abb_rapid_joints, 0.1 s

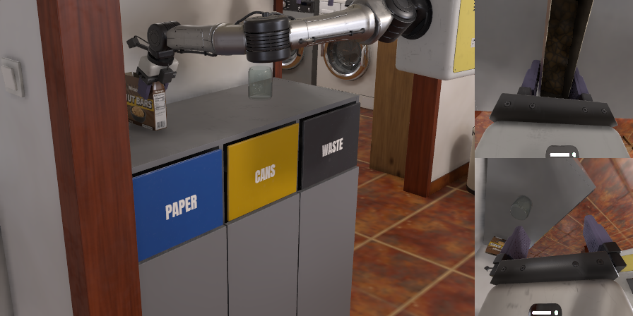R joints 114 7 -98 80 -63 84 -77, 515 65 1200, -2 11 -99, -53 -84 -8, 94. L joints -45 87 41 83 -91 59 -1, 444 706 1015, 43 7 -90, 16 -99 0, 45. Torso joints 358. Base. Camera -1074 1475 1444, 77 -53 -35, -57 -82 -1
T_ROB_R: MoveAbsJ [113.7,7.4,-98.4,80.1,-62.6,84.0,-77.2], vmax, fine, tool0;
T_ROB_R: g_MoveTo 94.0;
T_ROB_L: MoveAbsJ [-45.3,86.6,40.9,82.6,-91.5,59.5,-0.9], vmax, fine, tool0;
T_ROB_L: g_MoveTo 45.4;
Set_torso [358.4];
Set_base [0.0,0.0,0.0];

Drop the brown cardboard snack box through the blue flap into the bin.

T_ROB_L: MoveAbsJ [-42.6,83.4,45.0,85.3,-94.9,66.0,-0.4], vmax, fine, tool0;
T_ROB_L: g_MoveTo 42.9;
Set_base [0.1,-0.2,0.0];
